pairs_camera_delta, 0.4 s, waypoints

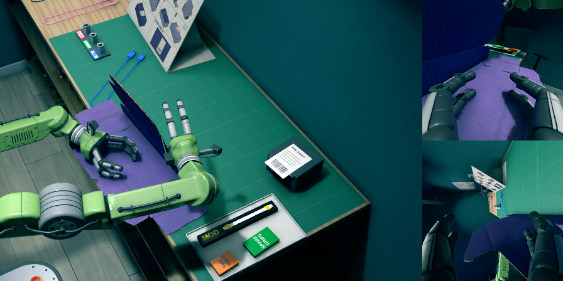R -94 -32 1428, -27 -57 78, 5 80 60, 126, tips 18 -74 147, 18 74 147, -18 68 148, -18 -74 147. L -248 66 1575, 85 49 -19, -49 60 -64, 60, tips 18 38 147, 18 -38 147, -18 -39 147, -18 38 147. Base. Camera 2033, 0 -68 -73

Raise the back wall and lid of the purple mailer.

R: position x=-29 y=+37 z=+45 rotation rx=-4.2 ry=+0.1 rz=-0.9 thumb thumb_x=+0 thumb_y=+0 thumb_z=+0 index index_x=+0 index_y=+0 index_z=+0 middle middle_x=+0 middle_y=+3 middle_z=-1 ring ring_x=+0 ring_y=+1 ring_z=+0 | L: position x=-1 y=+9 z=+9 rotation rx=-1.2 ry=-1.4 rz=+1.2 grip=+1 thumb thumb_x=+0 thumb_y=+0 thumb_z=+0 index index_x=+0 index_y=+0 index_z=+0 middle middle_x=+0 middle_y=-22 middle_z=-1 ring ring_x=+0 ring_y=+0 ring_z=+0 | base forward=+0 left=+0 turn_left=+0.0
